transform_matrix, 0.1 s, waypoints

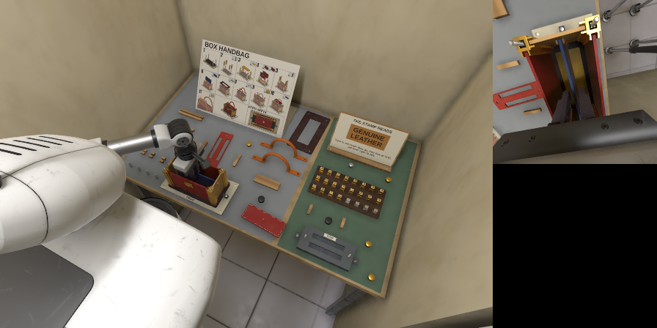R 538 142 106, 0 0 -100, -100 0 0, 16. Base. Camera 142 -304 1007, 47 27 -84, 44 -89 -4
matrix: -0.001 -1.000 -0.001 0.538 -1.000 0.001 -0.001 0.142 0.001 0.001 -1.000 0.106; gripper: 0.016
base: 0.000 0.000 0.000

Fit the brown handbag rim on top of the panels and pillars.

matrix: -0.008 -1.000 0.000 0.538 -1.000 0.008 0.005 0.142 -0.005 0.001 -1.000 0.118
base: -0.001 0.000 0.000
